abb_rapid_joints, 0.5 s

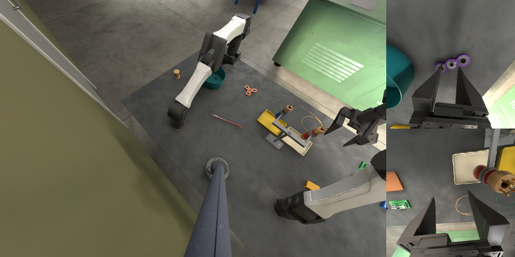R joints 1 29 69 86 90 2, 398 -293 121, -7 -1 -100, 1 100 -1, 75. L joints -3 65 27 88 92 -94, 563 376 26, -1 4 -100, 100 -2 -1, 35. Camera -115 39 622, 30 26 -92, 65 -76 0
T_ROB_R: MoveAbsJ [1.1,28.9,68.9,86.1,90.3,1.7], vmax, fine, tool0;
T_ROB_R: g_MoveTo 75.0;
T_ROB_L: MoveAbsJ [-2.9,64.7,27.3,88.5,92.1,-93.9], vmax, fine, tool0;
T_ROB_L: g_MoveTo 35.4;

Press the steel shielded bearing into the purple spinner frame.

T_ROB_L: MoveAbsJ [-2.0,45.6,43.3,88.8,92.1,-92.9], vmax, fine, tool0;
T_ROB_L: g_MoveTo 75.0;
